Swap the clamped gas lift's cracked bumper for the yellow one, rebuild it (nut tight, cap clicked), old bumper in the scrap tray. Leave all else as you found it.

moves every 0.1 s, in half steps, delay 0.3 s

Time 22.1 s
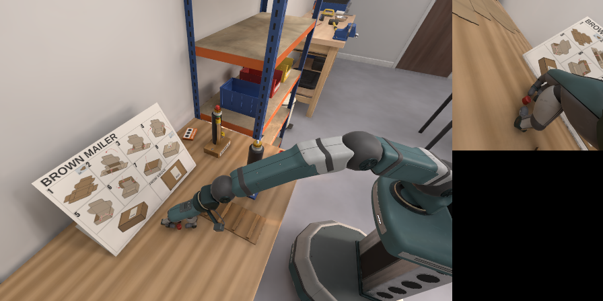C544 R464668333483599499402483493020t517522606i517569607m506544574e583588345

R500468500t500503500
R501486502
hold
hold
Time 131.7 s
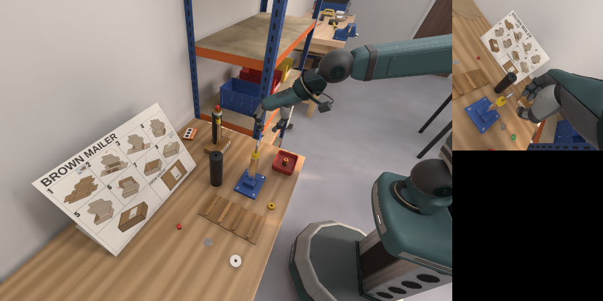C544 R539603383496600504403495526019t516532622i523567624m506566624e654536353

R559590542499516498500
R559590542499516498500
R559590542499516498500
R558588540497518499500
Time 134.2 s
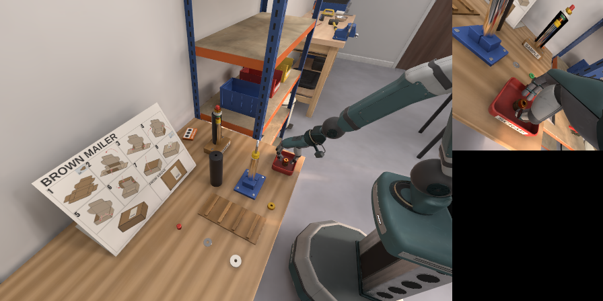C544 R568659404500600500415500552032t515523624i524570626m506570626e643539362

Rt500505500i500494500m500494500
Rt500504500i500494500m500494500
Rt500504500i500494500m500494500
Rt500505500i500494500m500494500
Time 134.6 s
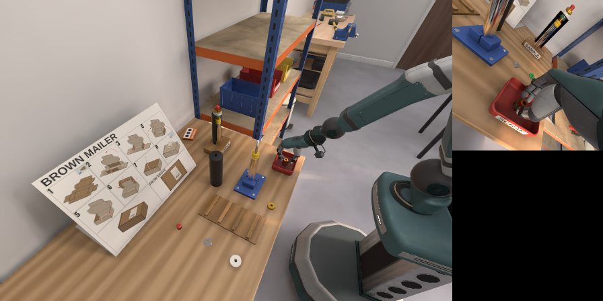C544 R568659404500600500415500552018t515530624i524563626m506562626e643539362

Rt500500499m500499500
R500500500500500500500t500505498i500498499m500498498
Rt501509497i499498498m500496497
Rt501511497i499497498
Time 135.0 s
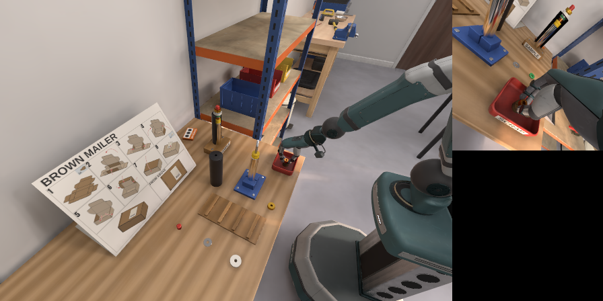C544 R568659404500600500415500552011t515531625i524558626m506557627e643539362

Rt501508498i499497499
Rt500507498
hold
hold
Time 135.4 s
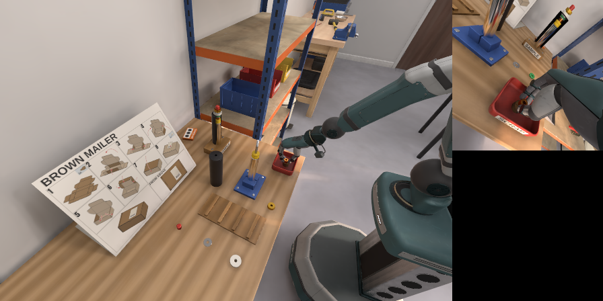C544 R568659404500600500415500552010t516533624i524558625m507557625e643539362

R500490500t500508498
R500478500i499496498
R497458499
R494442496500498500500
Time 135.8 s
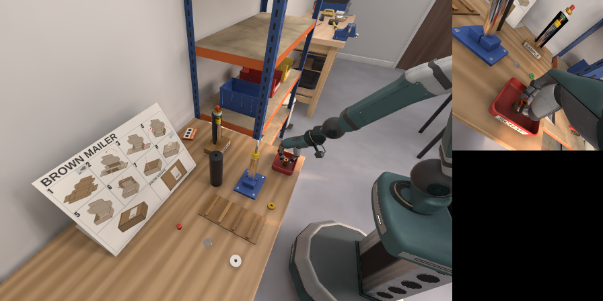C544 R568658404500600500415500552010t516533624i524558626m507557625e643538362

R479426486500494500500t500509498
R463418476500490500500
R453412468500486500500
R449410465500486500500
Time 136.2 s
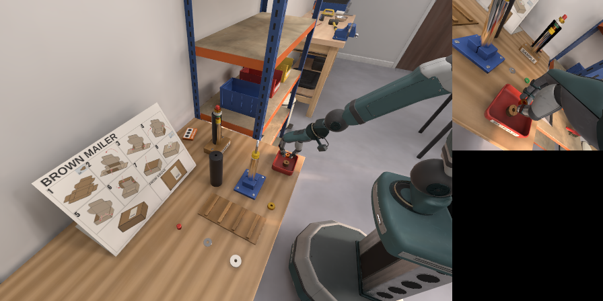C544 R566647402500600500414500551010t516533624i524558625m507557625e650537357

R447408466500486500500
R446410464500488500500
R446410462498488501500t500509497i499495499m499495498
R447412461500488500500
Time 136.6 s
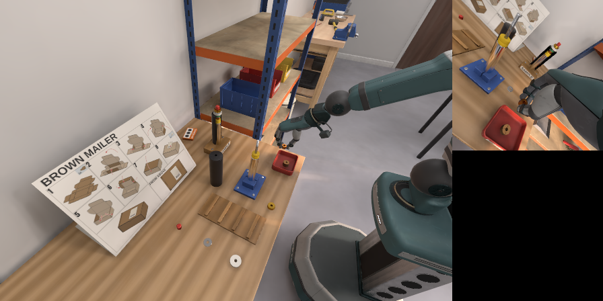C544 R556628396500600501409500542010t516533624i524558625m507557625e655536353

R442418460500486500500
R435426454500486500500t500509497
R426442450498486501500
R425458448498486501500
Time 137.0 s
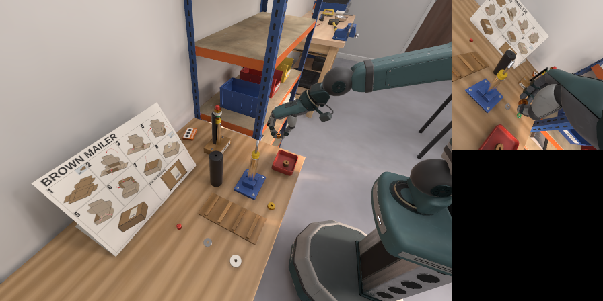C544 R545609388500600500406500533009t516534624i524558625m506557625e654536353

R441478458500488500500
R461492470500492500500
R480498483
R492500493
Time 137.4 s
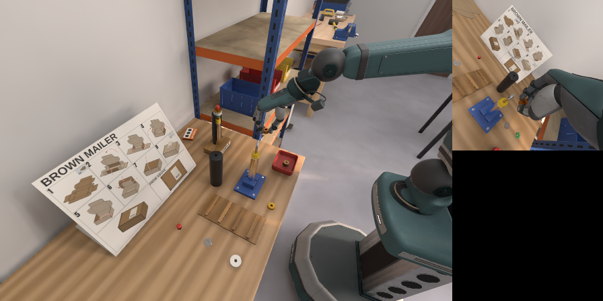C544 R530600379501600500403501524009t516534624i524558625m506557625e645537355

hold
R500500500501500502500
hold
hold
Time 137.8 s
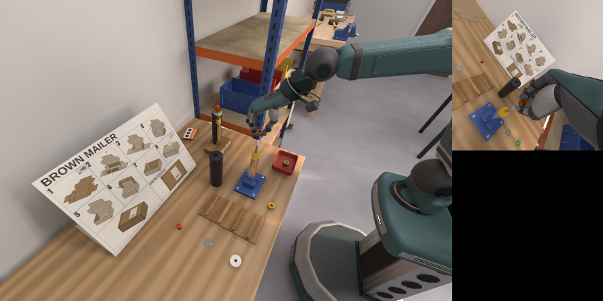C544 R528600377500600500403500523009t516534624i524558625m506557625e642538355

R502510499499500503500
R500522500499502503500
R500528500499502503500
R500528500499502503500
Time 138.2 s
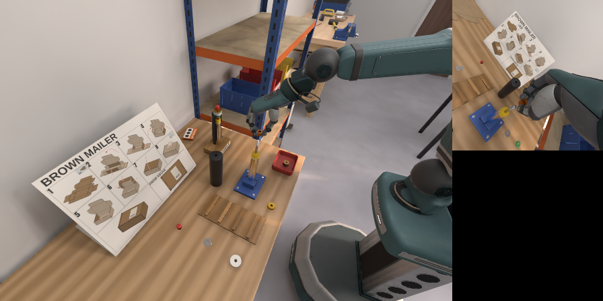C544 R528600377499600500403499523009t516534624i524558625m506557625e643538355

R500524500t499509497
R500526500
R500534500
R500544500
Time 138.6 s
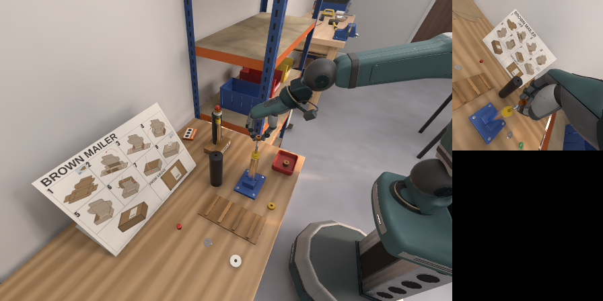C544 R528606377497600499403498524009t515534624i524558625m506557625e643538355

R500548500
R500546500
R500532500
R500520500t500507499i499496499m500496499
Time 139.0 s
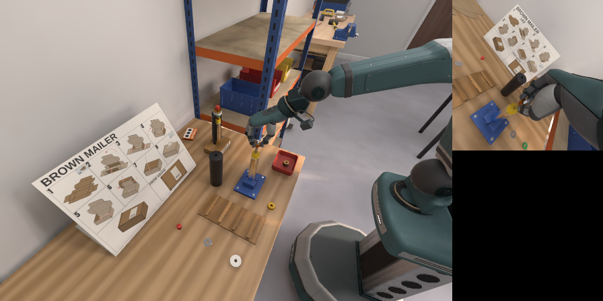C544 R528615377498600499403498524009t515534624i524558625m506557625e641538355

R500510500t500502500i500499500m500499500
Rt500499500i500501500m500501500
Rt500497500i500503500m500503500
Rt500496500i500505500m500505500
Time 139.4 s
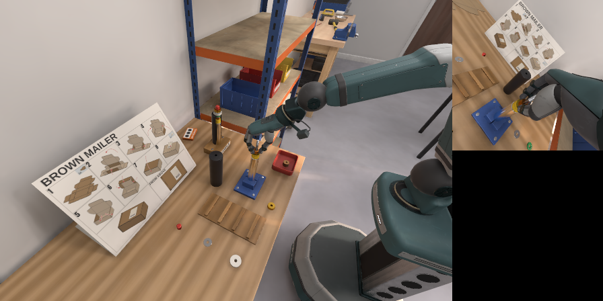C544 R528620377497600499403498524010t515533624i524558626m506557626e639539355

Rt500492500i500511500m500512500
Rt500495500i500508500m500512500
Ri500504500m500506500
Rm501500500
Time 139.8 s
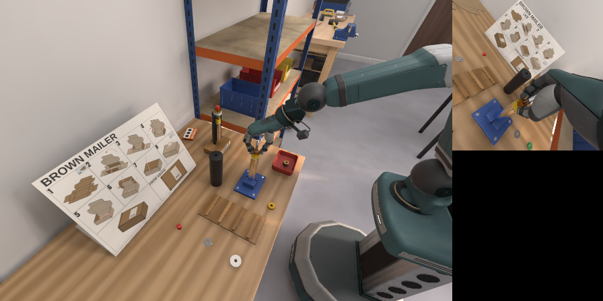C544 R528620377497600499403498524021t515528624i524564626m506564626e639539355

hold
hold
Rm500499500
hold
hold
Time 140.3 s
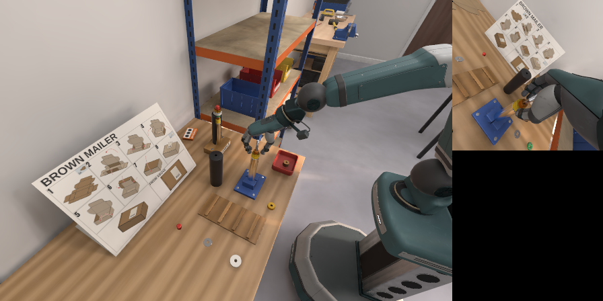C544 R528620377497600499403498524029t515525624i524568626m507568626e639539355

R500484500
R500464500
R500434500
R500416500
R500426500
R500450500
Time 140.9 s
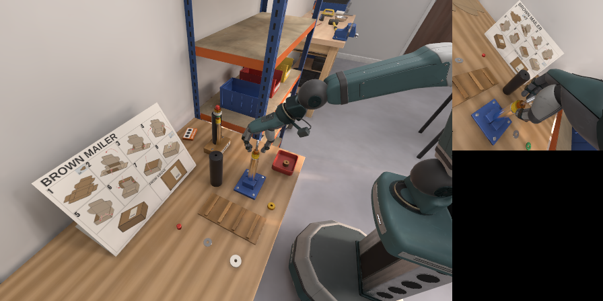C544 R528615377497600499403498524029t515525624i524568626m507568626e641538355

R500476500
hold
hold
hold
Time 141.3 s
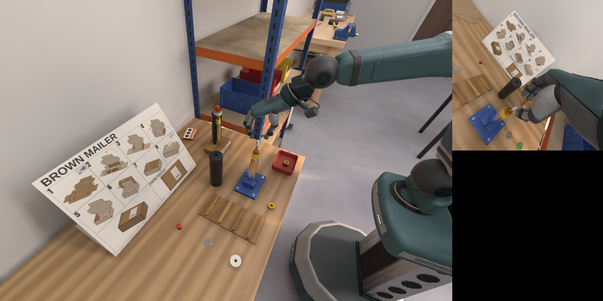C544 R528601377497600499403498524029t515525624i524568626m507568626e644538354

Rt501499500i500502500m500500499
Rt500492502i499511502m499492494
Rt500478502i496524502m498481478
Rt500469499i496530499m499477461
Rt500472497i494524496m501486460
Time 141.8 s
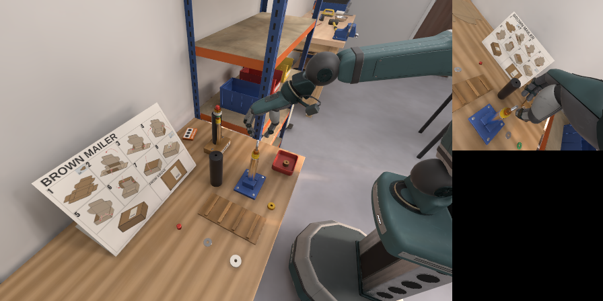C544 R528601377497600499403498524032t515523625i524572626m506566623e644538354

Rt501483497i495513496m501495477
Ri496505498m501498491
Rt500498499m500500495
hold
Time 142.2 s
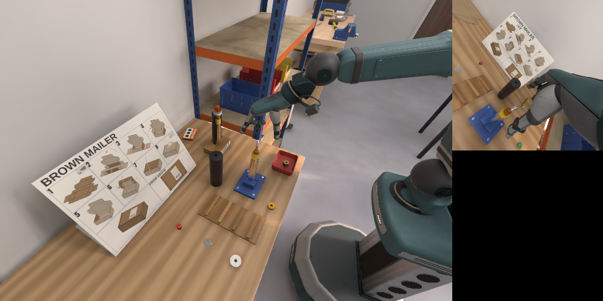C544 R528601377497600499403498524069t515490624i517604625m506543579e643538354

Rm500501498
R498504496t500515501i500489501
R493512486498498501500t500517499
R488526470498496501500t500515495i500487499
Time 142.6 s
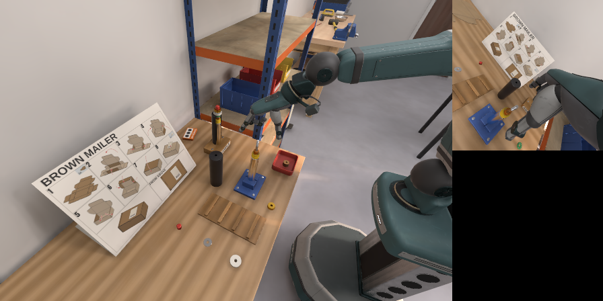C544 R528601377497600499403498524071t515488623i515605624m506543574e643538354

R481540453496494502500t500512488i500487489
R478550442496494500500t501511485i501486483
R475554436496492500500t501512488i501490485
R472554436496492500500t500505494i501492493
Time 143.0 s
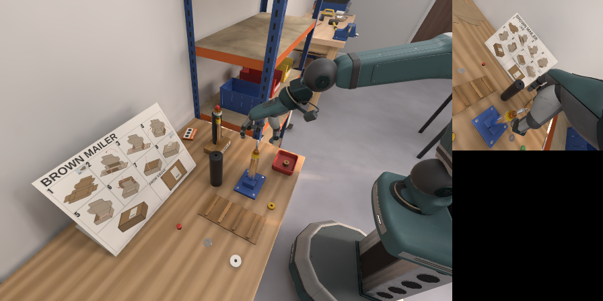C544 R525606371497600498402497521042t515509618i515586622m506543574e641538354

R472554436494492501500t500502498i500497498
R472554436494494501500t500501499
R471556436494494501500t500504499i500498499m500500499
R469556437496494500500t500501500i500499500m500501500
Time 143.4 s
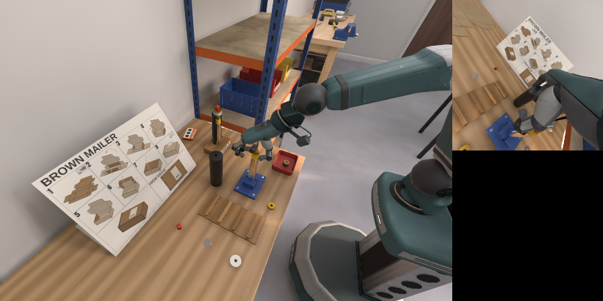C544 R520618358497600495401498516026t516518607i516574608m506543574e634540353

R465554439496494500500t500502500i500497500m500500499
R463554443495496503500i500499500m500500501
R459554444495496503500t500501500i500499500m500499500
R456554448496496500500m500500501
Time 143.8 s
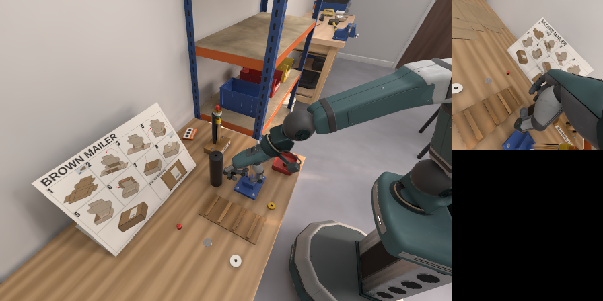C544 R513629345498600491401499512023t516520606i517573607m506544574e625544350

R453554450496498500500
R451554451494498501500
R452554453
R452554453496500500500
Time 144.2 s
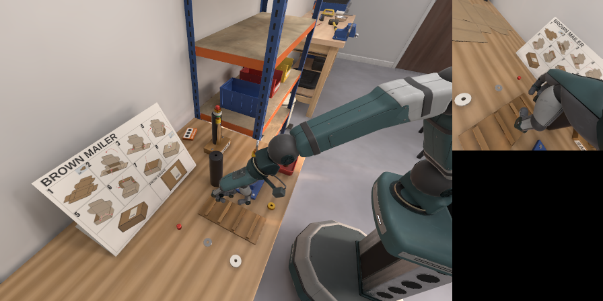C544 R504641334498599488400499510021t516522606i517572607m506544574e613551347

R452554453496500500500
R457548459496500500500
R467536470496500502500
R479520481
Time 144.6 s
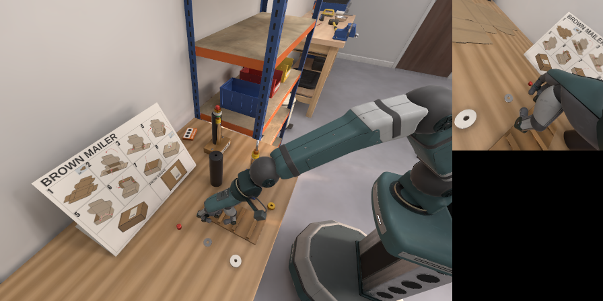C544 R493652324499599484400500509021t516522606i517572607m506544575e601561343

R491508491
hold
hold
hold
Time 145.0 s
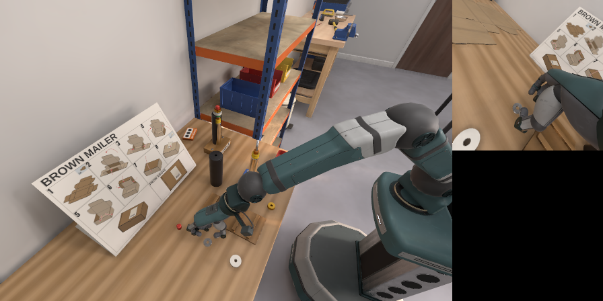C544 R488658320499598483400500509021t516522606i517572607m506544575e596567341

R501514502
R501530502
R501544502
R500548500
R500540500
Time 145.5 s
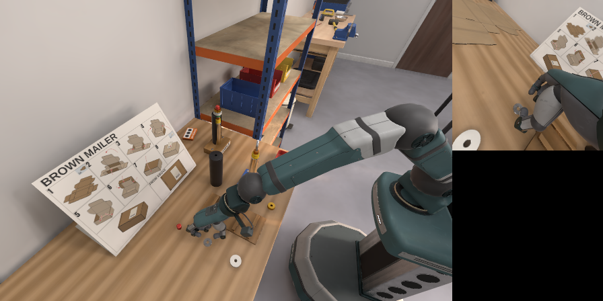C544 R489660320498598483400500509021t516522606i517572607m506544575e595568341

R498526501
R501512502
hold
Rt501505500i501496500
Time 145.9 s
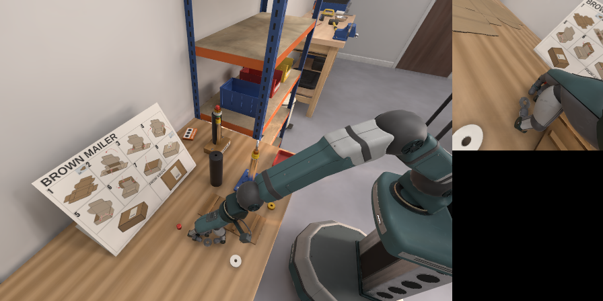C544 R488668320498598483400500509021t516522606i517572607m506544575e593572341

hold
Ri501496500
Ri500496501
Ri500496501
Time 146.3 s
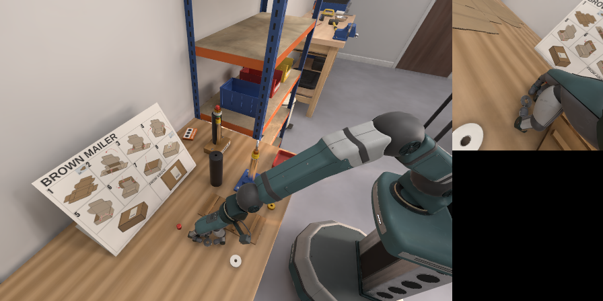C544 R489669320498598483400500509018t517524606i517570607m506544575e593572341

Rt500502500i500495500
Rt500503500i500495500
Rt500504500i500495500
Rt500501500i500498499m500500499
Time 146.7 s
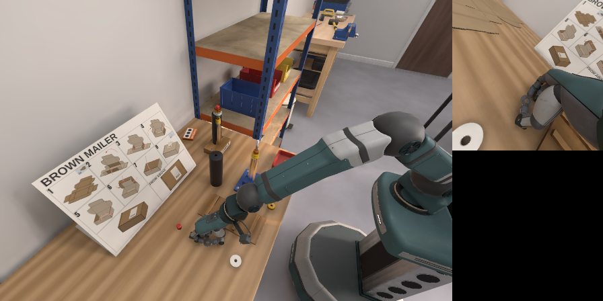C544 R488669320498598483400500509013t517527606i518565608m506544575e593572341

Rt500503499i501497498m500500497
hold
Rt500504499i501495498m500500497
Rm500500497
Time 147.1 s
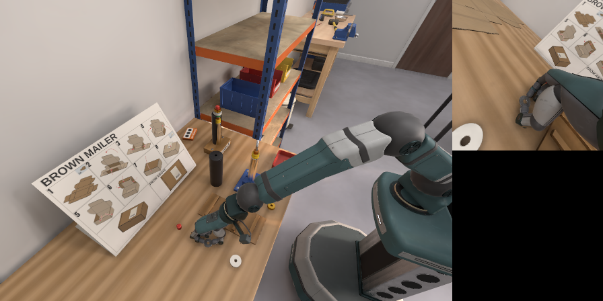C544 R488669320498598483400500509011t517528607i518563608m506544574e593572341

hold
Rm500500497
hold
R500494500m500500497
